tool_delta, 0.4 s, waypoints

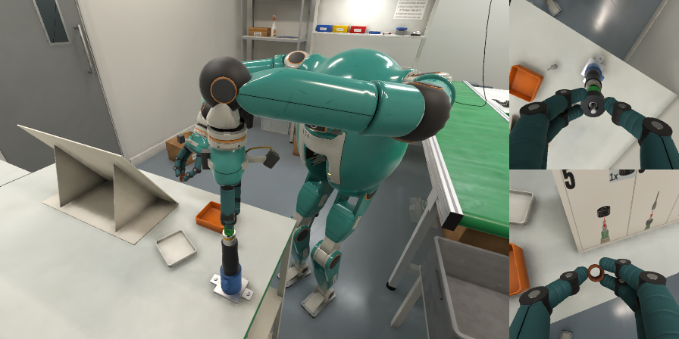R -229 462 694, -42 84 -36, -74 -9 66, 12, tips 0 -15 145, 12 14 147, -12 14 146. L -39 315 344, -1 100 -1, 4 -1 -100, 20, tips 0 19 146, 12 -16 146, -12 -20 146. Base. Camera 551, 1 53 85, 100 -2 0

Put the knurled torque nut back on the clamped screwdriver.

R500500500500500500488t500505498i500497499m500495498 L499498500501501601486t500487496i500506497m500512496 B500500500
